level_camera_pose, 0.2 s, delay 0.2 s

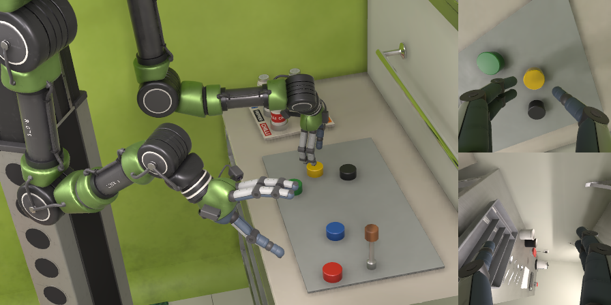R 4 841 999, 91 20 -36, 19 -98 -8, 126, tips 0 -75 146, 12 74 147, -12 74 147. L 108 1169 1662, 0 100 0, 43 0 90, 56, tips 0 37 145, 12 -36 146, -12 -36 147. Base. Camera 1246, -6 57 82, 99 10 0
R501710500591520464519402492126t500500500i500500500m500500500 L527792666500600500543500590056t500500500i500500500m500500500 B500500500

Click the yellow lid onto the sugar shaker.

L527799666500600500543500590056t500500499m500499499
